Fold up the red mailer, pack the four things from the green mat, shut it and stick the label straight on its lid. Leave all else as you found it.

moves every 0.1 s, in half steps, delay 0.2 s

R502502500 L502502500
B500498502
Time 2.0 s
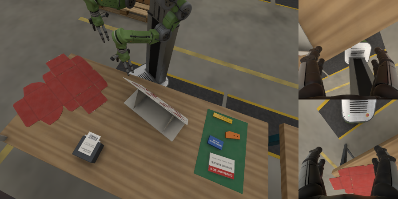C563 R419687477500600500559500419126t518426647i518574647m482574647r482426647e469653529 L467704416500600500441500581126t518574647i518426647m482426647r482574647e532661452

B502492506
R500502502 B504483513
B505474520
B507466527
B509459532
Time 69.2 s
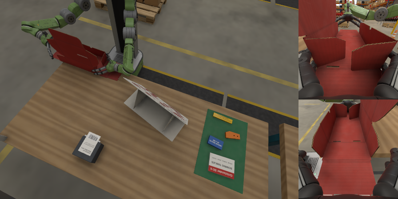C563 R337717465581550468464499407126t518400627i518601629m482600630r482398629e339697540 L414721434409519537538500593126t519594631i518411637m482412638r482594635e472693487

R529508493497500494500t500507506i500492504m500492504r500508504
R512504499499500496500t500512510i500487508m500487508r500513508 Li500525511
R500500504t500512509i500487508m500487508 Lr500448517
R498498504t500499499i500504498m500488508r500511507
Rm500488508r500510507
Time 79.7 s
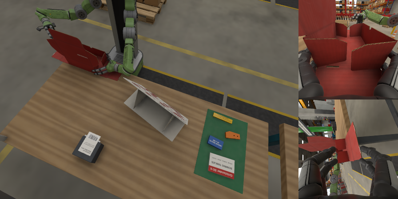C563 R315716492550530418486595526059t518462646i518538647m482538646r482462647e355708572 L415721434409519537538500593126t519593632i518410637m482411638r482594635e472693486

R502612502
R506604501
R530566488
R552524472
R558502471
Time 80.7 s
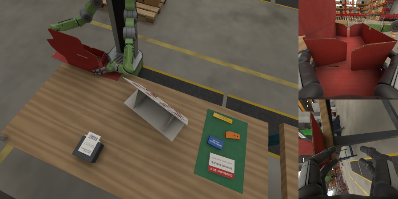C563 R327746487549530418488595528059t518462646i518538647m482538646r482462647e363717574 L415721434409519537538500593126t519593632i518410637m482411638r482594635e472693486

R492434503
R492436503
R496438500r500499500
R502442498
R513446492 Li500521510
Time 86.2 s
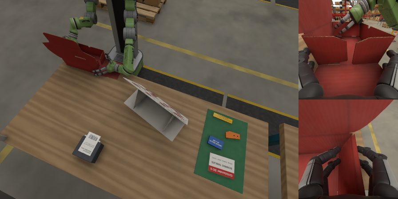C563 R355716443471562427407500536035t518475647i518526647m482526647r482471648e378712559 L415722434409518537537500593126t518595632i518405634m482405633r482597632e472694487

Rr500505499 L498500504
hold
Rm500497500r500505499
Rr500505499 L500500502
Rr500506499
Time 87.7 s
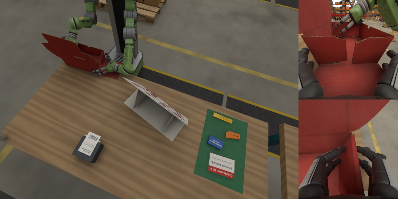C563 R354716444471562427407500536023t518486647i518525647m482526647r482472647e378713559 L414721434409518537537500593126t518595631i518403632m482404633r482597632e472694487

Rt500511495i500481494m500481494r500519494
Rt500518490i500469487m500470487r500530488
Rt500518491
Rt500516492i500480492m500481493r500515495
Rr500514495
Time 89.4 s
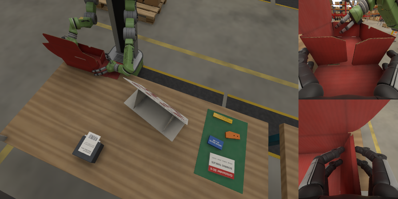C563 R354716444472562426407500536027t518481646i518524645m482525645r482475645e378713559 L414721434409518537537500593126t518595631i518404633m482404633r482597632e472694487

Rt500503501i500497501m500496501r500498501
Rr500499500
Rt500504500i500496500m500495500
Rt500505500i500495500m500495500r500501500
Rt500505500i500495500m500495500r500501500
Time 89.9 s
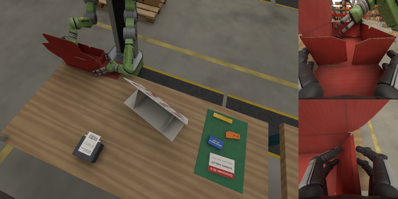C563 R354716444472562426407500536032t518478647i518526647m482526647r482466647e378713559 L414721434409518537537500593126t518595631i518404633m482404633r482597632e472694487

Rt500505500i500495500m500495500
Rt500501500i500495500m500495500
Ri500495500m500499500
Rt500510496i500487496m500486495r500514497
Rt500520491i500475489m500473488r500529492
Rt500527486i500466481m500464481r500538485
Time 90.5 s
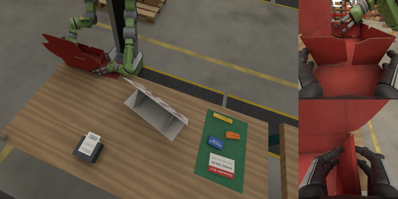C563 R354716444472562426407500536023t518482647i518521647m482521647r482465647e378713559 L414721434409518537537500593126t518595631i518404633m482404633r482597632e472694487

Ri500472484m500471484r500528488
Ri500473485m500472485r500522491 Lt500499502
Rt500521489i500474486r500518492
Rr500514494 Lt500497503
Rt500518491i500478489m500476487r500510496
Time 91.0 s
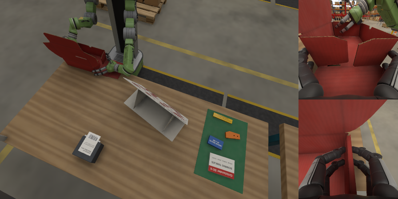C563 R354716444472562427407500536007t519489644i518512643m482513644r482486642e378713559 L415721434409518537538500593126t518598629i518404633m482404633r482597632e472693487

Lt500495504
Lt500495504
Lt500494504
Rr500511494
Lt500494504
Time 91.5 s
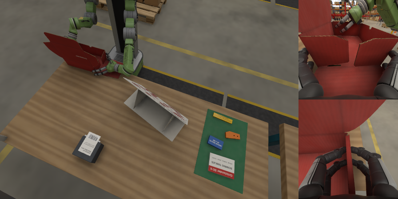C563 R354716444471562427407499536003t519491644i518510643m482511644r482491641e378712558 L415721434409518537538500592126t518598630i518405633m482404633r482597632e472693486

R502504502498500500500t500513494i500484492m500482491r500505497 Lt500494505
R502508502496500500500t500509496i500489495m500487494r500500499 Lt501493505
R502512502496500500500t500507497i500492497m500490496r500497501
R500516502496500500500t500505497i500495498m500493497r500495501
R500520500494500499500t500504498i500497499m500495498r500494502 Lt500493504
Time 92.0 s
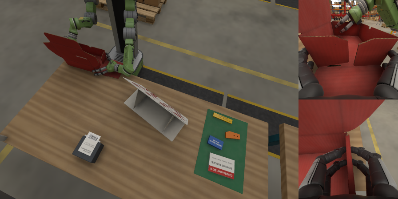C563 R354716444471561426407499536004t518490644i518510643m482511644r482490641e378713559 L415721435409518538538500592126t518597631i518405633m482404633r482597632e472693486

R500524500494500501500r500493503
R500528500t500504499i500497499m500495498r500494502 Lt500493504
Rt500503499i500496498
R500526502i500497499r500497501
Rm500496499 Lt500495503
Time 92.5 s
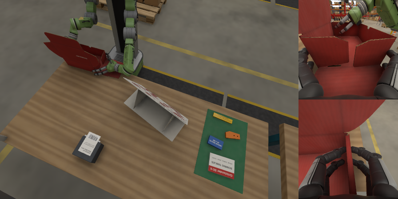C563 R354717443471561426407499536006t518490644i518512644m482512644r482482644e378713559 L415721435409518538538501592126t519595632i518404633m482404633r482597632e472693486

hold
Ri500497499r500499500
Rt500502499 Lt500496503
R498520502r500499500
R498512502
R498506502i500498499
R500498502t500506499i500494499m500493498r500503500
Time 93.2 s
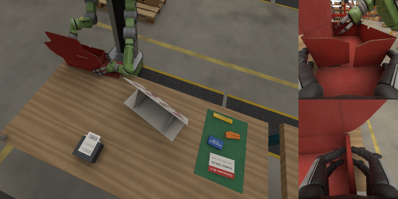C563 R354717443471561427407499536006t518489644i518512644m482513644r482479644e378713558 L415721435409518538538500592126t518595631i518405633m482404633r482597632e472693486

R500496502t500503499i500497499m500496499r500501500
R500496502t500499500i500499500m500499500r500499500
Ri500501499m500501499 Lt500496503
Rt500498499i500502499m500501499r500497500
Rt500497500i500502499m500502499r500497500
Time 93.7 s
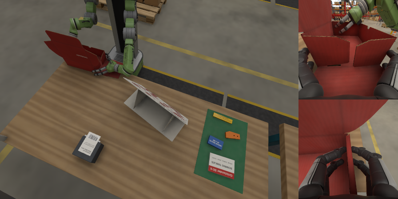C563 R354716443471560426407499536007t518490645i518513645m482514645r482480644e378713559 L415721434409518538538500592126t518595632i518404633m482404633r482597632e472693486

Rt500497500
Rr500499500 Lt500499501
Rr500502500
Rr500503500
Rr500505500 Lt501500500
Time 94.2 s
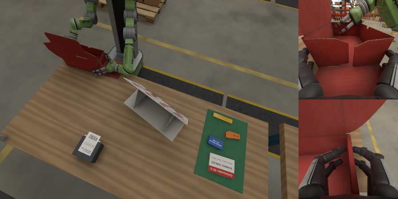C563 R354716443471559425407500536014t518486645i518516644m482518645r482477644e378713560 L415721434409518537538500593126t518594633i518405633m482404633r482597632e472693487

Rr500505500
hold
Lt500500499
R498502500500498500500t500500502i500500503m500504502r500500502 Lt499501499
R496502498500496500500r500500502
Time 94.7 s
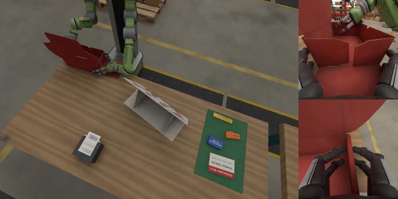C563 R354716443471559425407500536014t518486644i518516644m482517645r482482644e378713560 L414721434409518537538500593126t519594633i518405633m482404633r482597632e472694487

R494504497500496500500t500501502r500501502
R495504495500496498500t500504501i500496501r500503501
R495504495500494498500t500505500i500494500r500504500 Lt500506495i500493496m500493496r500506496
R495504495500494500500t500505500i500494500r500505500 L500500502
R495506495500494500500t500506500i500499499r500505500 L500498502
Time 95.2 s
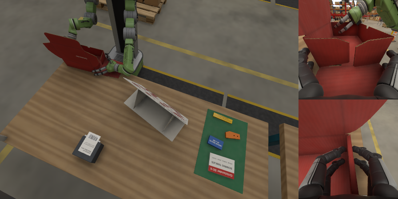C563 R353716442473559424406500533012t518488647i518515647m482521647r482484647e378713559 L414721434409518537537500593126t518595632i518404633m482404633r482597632e472694487

R495506495t500501500i500500499r500505500
R496506498500496500500t500500499r500505500 L506498503500498498500
Rr500505500 L516498502499492496500
R498504500r500505500 L524496503497488494500
Rt500504498i500493497m500494498r500506497 L526496505497488494500
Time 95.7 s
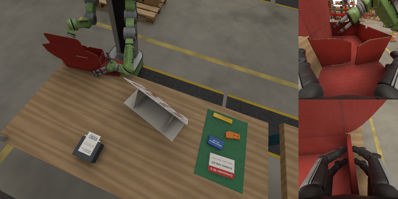C563 R353716441476560423404500529008t518490647i518515647m482521647r482491647e377713558 L415721434409519536536500593126t518601627i518397629m482397629r482602629e472694487

R499504506500502500500t500514494i500479491m500480493r500519490 L539486497496488483500t500494505i500507504m500507504r500494504
R498502514500508500500t500522488i500467482m500468485r500530480 L563468480492486465500t500489510i500513508m500513508r500488508
R500502518500510500500t500523486i500464478m500469483r500532478 L582456470495482455500t500488510i500512507m500512507r500487508
R502502520498512500500m500471484r500531479 L590456471505476456500t500488509i500511507m500511507r500488507
R502502516500510500500t500522487i500465479 L579468479520472470500t500487509i500510507m500510507r500491506
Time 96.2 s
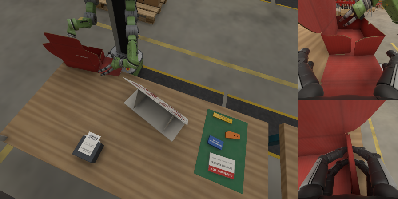C563 R352717442474560425405500533003t518493645i518513646m482515645r482495645e377713558 L427716431410538523524499597126t518593634i518406634m482406634r482595634e476694494

R501504508502504502500r500530480 L563484492534468488500t500488507i500513508m500513508r500489507
R500504502501500504500m500470484 L548496502544466501500t500489506i500513508m500513508r500489507
R500506500501500504500 L540500505547466508500t500491503i500512505m500513505r500488506
L537500507547468512500i500511503m500511503r500489504
R500506502502500502500e500496496 L537504507547468512500t500496501i500511501m500510501r500490502e520510515
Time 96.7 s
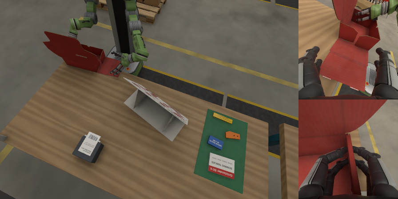C563 R353717444469560426407498537003t518494645i518513646m482515645r482495645e378713560 L445711427413548511496470595126t518576645i518423645m482423645r482579644e483685496

L537502507545466512500t500497500i500512500m500512500r500489501e518516518
L537502507545466510500t500496500i500512500m500512500r500488500e515512522
R498506502 L537500507547466510500t500493500i500512500m500512500r500488500e515512524
L537502509547466510500t500490500i500512500m500512500r500489500e513514524
Re499508492 L537502509547466512500t500490500i500512500m500512500r500488500e506504515
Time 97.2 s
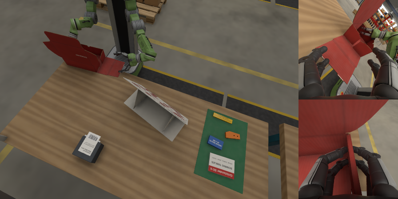C563 R353717444468560426407497537003t518494645i518513646m482515645r482495645e378713560 L455711428407536500474433570110t518568647i518441647m482441647r482561647e488687500

L535500506545466512500t500491500i500512500m500512500r500488500e509496527
L535500506545466512500t500491500i500512500m500512500r500488500e507500527
L535498508545466510500t500491500i500505500m500505500r500489500e507506529
L535506508547466510500t500490500i500505500m500505500r500495500e505512529
Ri500464478r500529481 L535512508547466512500t500490500r500496500e503512527
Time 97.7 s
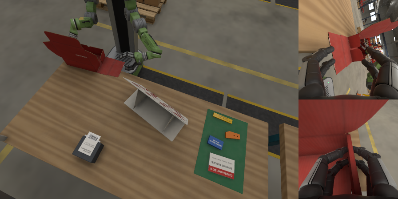C563 R353717444468560426407497537003t518494645i518513646m482515645r482495645e378713560 L465710429406530485467409526078t518553647i518459647m482458647r482544647e491688507

L532536506539472509500t500490500
L520574504524484505500t500499499i500507499m500507499r500493499
L507602505510492503500t500491499i500518497m500518497r500482497
L501610504t500498500i500502500m500502500r500498500
L502612502i500495501m500495501r500505501
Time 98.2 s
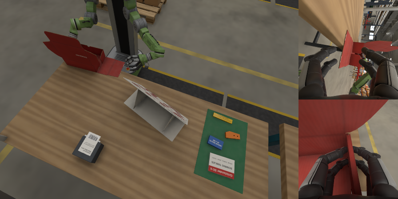C563 R353717444468560426407497537003t518494645i518513646m482515645r482495645e378713560 L473721430408530473472405488061t518541646i518464646m482464646r482536646e492692513

L500612502500500498500
L500588502
L500544504
L500510502
hold
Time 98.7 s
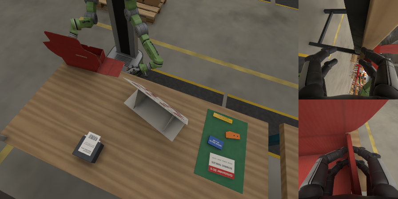C563 R353717444468560426407496537003t518494645i518513646m482515645r482495645e378713560 L473747430408529473474404487059t518538647i518463647m482463647r482537647e494701510

hold
hold
L483500506
L452500512
L436500516
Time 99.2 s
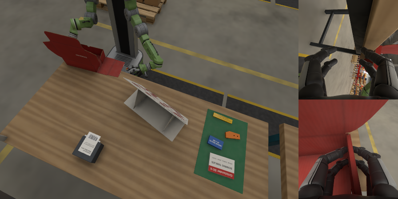C563 R353717444468560426407497537003t518494645i518513646m482515645r482495645e378713560 L473747430409530473473405487059t518538647i518463647m482463647r482538647e494702510

Rm500470483r500528482 L440498515
L458496511
L479490507
L496474503
L502452498
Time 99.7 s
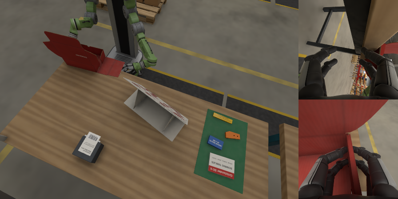C563 R353717444468560426407497537003t518494645i518513646m482514644r482495645e378713560 L460746433409530473472405487059t518538647i518463647m482463647r482538647e487704517

L504438497
L506434497
L504436500e500482504
L500440500e498486504
L490444501
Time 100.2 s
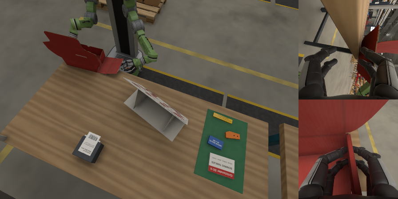C563 R353717444468560426407497537003t518494645i518513646m482514644r482495645e378713560 L461732433409530472472405487059t518538647i518463647m482463647r482538647e486700518

L477446503498504502500
L467448508
L463448510498504502500e486496512
Re500502496 L461448507498504504500r500502499e487504508
Re500498498 L459452505496504503500e489506505
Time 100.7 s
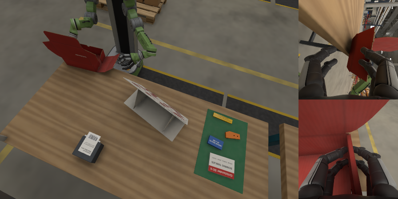C563 R352717444468560426407497537003t518494645i518513646m482514644r482495645e378713560 L456718434408529474473405489059t518538647i518463647m482463647r482537647e484696520

L456458499494504501500
L449468492490506501500r500502500
L443472485488506501500
Rr500528483 L442474483486506500500
L440476483486504500500r500502501
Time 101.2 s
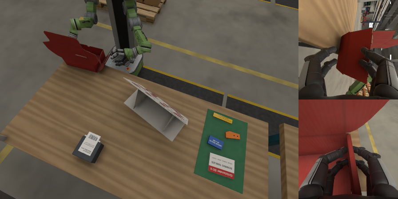C563 R353717444468560426407497537003t518494645i518513646m482514644r482495645e378713560 L445706433407527476474404496059t518538647i518463647m482463647r482537646e480697522

L438478482488504501500
L438484482490504497500r500502501
L436488480491504495500
L436492480491504493500
L436492480491502493500
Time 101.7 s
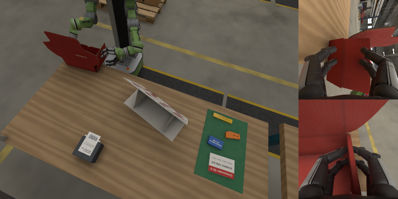C563 R353717444468560426407496537003t518494645i518513646m482514644r482495645e378713560 L429701428406525478472404507059t518538647i518463647m482463647r482539647e477696518

L449494486493502493500
L474498495
hold
Lr500499500
hold
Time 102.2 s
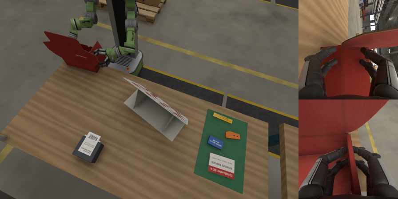C563 R353717444468560426407496537003t518494645i518513646m482514644r482495645e378713560 L417699424407529479468406513059t518538647i518463647m482463647r482539647e473695513

hold
L489504511494494483500
L479506520488488468500
Ri500464477r500527484 L475506525487486460500
L475506523487488458500r500499500
L478512515485492458500
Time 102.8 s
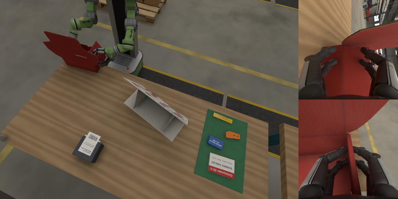C563 R353717444468560426407496537003t518494645i518513646m482514644r482495645e378713560 L416700425411537474458411515059t518538647i518463647m482463647r482539647e472695517

L481518508487496456500
L481524504487498456500
L483528504489500458500t500499500i500501500m500501500r500497500
L487536504490500469500t500496499i500505499m500505499r500495499
L492540503491498479500t500492499i500512498m500512498r500488498
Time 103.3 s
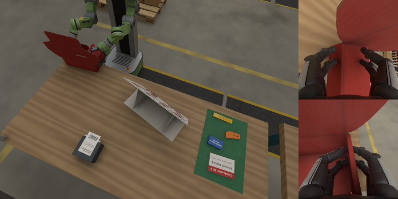C563 R352717444468560426407496537003t518494645i518513646m482514644r482495645e378713560 L411703428432563462428434521059t518538647i518463647m482462647r482540647e467693522

L498540502488496480500t500488498i500517497m500517497r500482497
L502534500486494480500t500496499i500506499m500507499r500491499
L500526502484494482500t500501500m500502500r500495500
L498520500484494484500t500500501i500497502m500496502r500501501
L498516500484496486500t500499501i500501501m500501501r500497501
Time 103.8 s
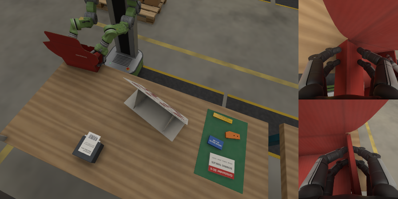C563 R352717445468560426407496537003t518494645i518513646m482514644r482495645e378713560 L410712428448572454414454525036t518528645i518476644m482473645r482533645e465696525

L498512500484496486500t500490498i500514497m500514497r500484497
L500510500484496484500t500482495i500527491m500528491r500470492
Ri500463476m500470482r500526485 L500508498484496484500t500482494i500527489m500528490r500469490
L498504500484496486500t500486495i500521491m500526489r500473490
L494500501484498486500t500495498i500510496m500514495r500490496
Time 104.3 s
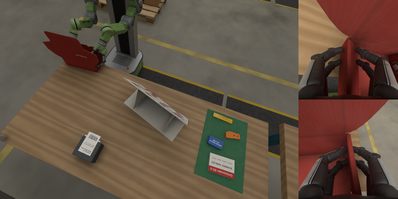C563 R352717445468560426407496537003t518494645i518513646m482514644r482495645e378713560 L410715428460571442408471527020t518521644i518485643m482478645r482526645e464699530

L496502500484498486500t500499500i500503499m500503499r500498500
L496502498484498486500t500503501i500499500m500498501r500503501
L498502498484500486500
L499504496486500486500t500502500m500498500
L499504494485500488500
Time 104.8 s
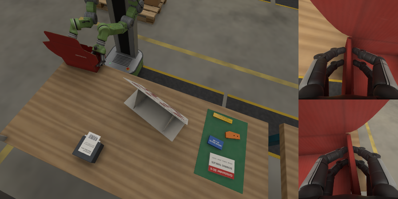C563 R352717445468560426407496537003t518494645i518513646m482514644r482495645e378713560 L410715427471567431405487527013t518516643i518487643m482482643r482520643e464702532

L499504492487500488500i500502499
Lt500499500r500498500
L502502498496500498500i500503498r500497499
hold
Li500504498r500496499
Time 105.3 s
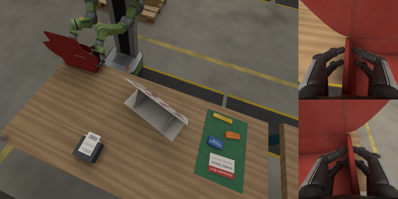C563 R352717445468560427407496538003t518494645i518513646m482514644r482495645e378713560 L410716425477562425404499528017t518518643i518485643m482481643r482523644e463704533

L500502500t500505504i500494504m500496504r500503503
L499504496500502498500t500502504i500493504m500499503r500504503
L497504494500504498500i500493504
Lt500496500m500504500
Lt500494500m500505500
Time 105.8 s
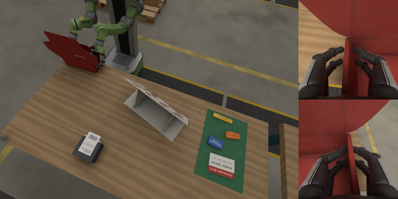C563 R352717445468560427408496538003t518494645i518513646m482514644r482495645e378713560 L410716424477562425404500529023t518520647i518481646m482478646r482528646e463704533

L502502500i500499500r500499500
Lt501500500m500504500
Lt500501500m500505501
Lm500505500
Lt500493498i500508498m500506498r500492498
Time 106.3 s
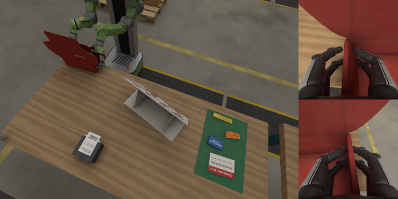C563 R352717445468560427408496538003t518494645i518513646m482514644r482495645e378713560 L410716424477562425405500530023t519517647i518478647m482484647r482529647e463704533

Lt500483493i500522492m500519491r500477493
Lt500475487i500533484m500530482r500465485
Lt500475486i500530483m500534479r500468485
Lt500480490i500526487m500530483r500474489
Lt500485493i500519491m500524488r500482494
Lt500483492i500522489m500527485r500481493
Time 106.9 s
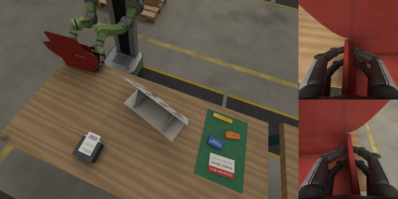C563 R352717444468560427407496538003t518494645i518513646m482514644r482495645e378713560 L410716424477562425405500530010t519512645i518486644m482487646r482521645e463704533

Lt500481491i500525487m500530483r500480492
Lt500485493i500521490m500524487r500483493
Lt500495498i500507497m500509497r500494498
Lt500501500i500499500m500499500r500501500
Lt500502500i500499500m500499500r500502500
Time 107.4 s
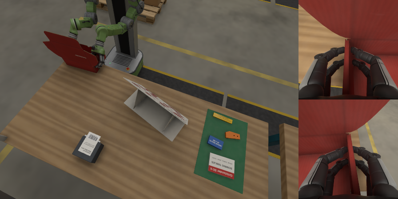C563 R352717444468560427407496538003t518494645i518513646m482514644r482495645e378713560 L410716424477562425405501530008t519511645i518487644m482488645r482517644e463704533

Lt500502500i500498500m500498500r500503500
Lt500503500i500498500m500498500r500503500
Lt500508501i500494501m500493500r500507501
Lt500510501i500490501m500489500r500508501
Lt500509501i500492501m500491500r500506501
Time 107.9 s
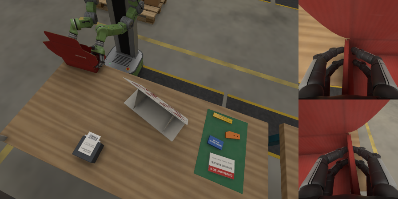C563 R352717444468560427407496538003t518494645i518513646m482514644r482495645e378713560 L410716424477562425405500530014t519514645i518484645m482484646r482520644e463704533

Li500495501r500502501
Lt499498500i500501501m500503500r500499501
Li500503501r500497501
Lt500496501i500504501r500496501
Lt500496500i500505500m500504500r500496500
